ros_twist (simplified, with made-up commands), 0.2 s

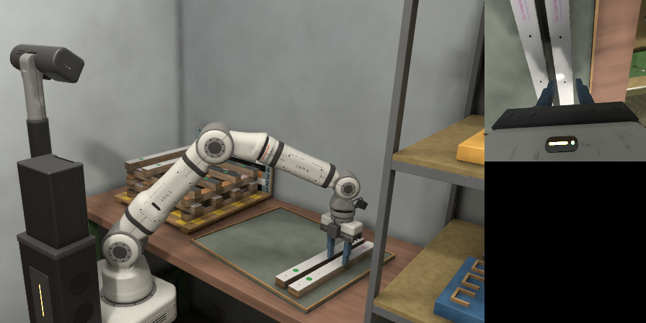R 401 -513 58, -1 0 -100, -21 -98 0, 41. Base. Camera -692 -918 694, 79 54 -30, 57 -82 2

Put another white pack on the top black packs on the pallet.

twist: {linear: {x: 0.000, y: 0.000, z: -0.068}, angular: {x: 0.00, y: 0.00, z: 0.00}}
gripper: {position: 0.041}
cmd_vel: {linear: {x: 0.000, y: 0.000}, angular: {z: 0.00}}
